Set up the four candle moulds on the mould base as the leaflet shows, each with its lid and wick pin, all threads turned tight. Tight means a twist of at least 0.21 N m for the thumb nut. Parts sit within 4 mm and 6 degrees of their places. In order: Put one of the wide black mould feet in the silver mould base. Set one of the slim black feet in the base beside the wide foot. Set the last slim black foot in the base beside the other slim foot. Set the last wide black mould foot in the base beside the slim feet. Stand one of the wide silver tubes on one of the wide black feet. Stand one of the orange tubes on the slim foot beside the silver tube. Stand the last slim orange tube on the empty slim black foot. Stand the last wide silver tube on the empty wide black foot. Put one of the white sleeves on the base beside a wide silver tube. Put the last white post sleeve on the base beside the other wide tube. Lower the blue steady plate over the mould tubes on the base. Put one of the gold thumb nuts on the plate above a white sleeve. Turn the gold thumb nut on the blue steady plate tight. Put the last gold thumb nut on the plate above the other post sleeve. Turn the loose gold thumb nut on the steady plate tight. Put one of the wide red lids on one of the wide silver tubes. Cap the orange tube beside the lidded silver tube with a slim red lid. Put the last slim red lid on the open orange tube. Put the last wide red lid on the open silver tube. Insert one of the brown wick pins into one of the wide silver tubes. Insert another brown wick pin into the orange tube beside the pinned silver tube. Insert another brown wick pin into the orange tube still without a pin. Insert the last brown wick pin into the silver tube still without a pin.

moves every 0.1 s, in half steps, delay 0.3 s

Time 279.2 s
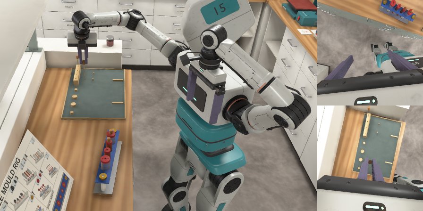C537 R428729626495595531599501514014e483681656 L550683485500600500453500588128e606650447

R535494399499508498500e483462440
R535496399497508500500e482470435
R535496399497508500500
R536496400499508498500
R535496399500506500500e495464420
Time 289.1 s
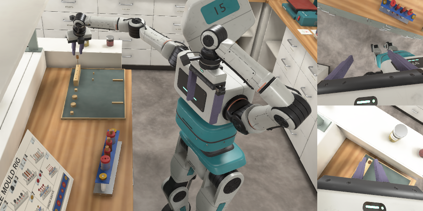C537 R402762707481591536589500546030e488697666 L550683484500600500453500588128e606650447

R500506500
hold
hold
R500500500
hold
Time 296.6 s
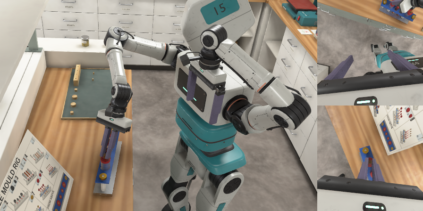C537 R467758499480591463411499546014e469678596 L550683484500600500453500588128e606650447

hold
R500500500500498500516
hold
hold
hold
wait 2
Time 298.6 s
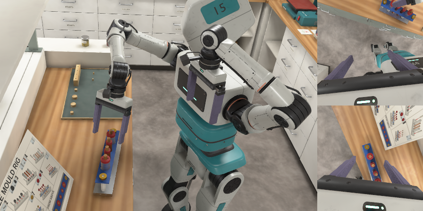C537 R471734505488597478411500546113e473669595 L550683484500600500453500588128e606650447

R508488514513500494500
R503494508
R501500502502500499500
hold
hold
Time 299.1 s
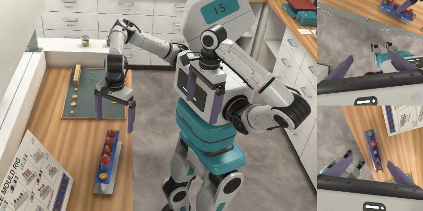C537 R476727512500600499411500546128e477665588 L550683484500600500453500588128e606650447

R500500500
hold
hold
hold
hold
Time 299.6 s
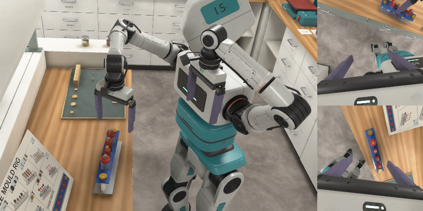C537 R476727512500600500411500546128e477665587 L550683484500600500453500588128e606650447

hold
hold
hold
hold
hold
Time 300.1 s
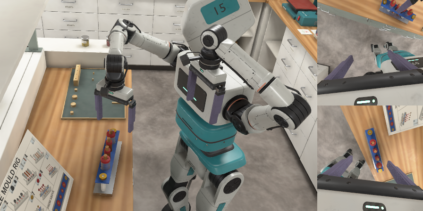C537 R476727512500600500411500546128e477665587 L550683484500600500453500588128e606650447

done
